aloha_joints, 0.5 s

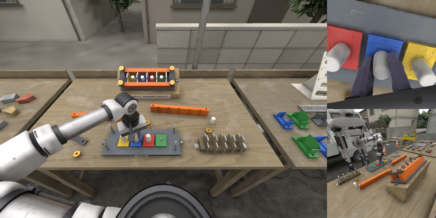R joints -86 98 92 130 86 83 111, 584 131 45, 1 0 -100, -42 91 0, 22. Torso joints 599. Base. Head 0 45. Camera 250 0 574, 71 0 -71, 0 -100 0
[-1.497, 1.705, 1.610, 2.269, 1.498, 1.454, 1.941, 0.20, 0.599, 0.000, 0.000, 0.000, 0.000, 0.786]

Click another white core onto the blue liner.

[-1.492, 1.692, 1.640, 2.265, 1.520, 1.443, 1.941, 0.00, 0.598, 0.000, 0.000, 0.000, 0.000, 0.786]
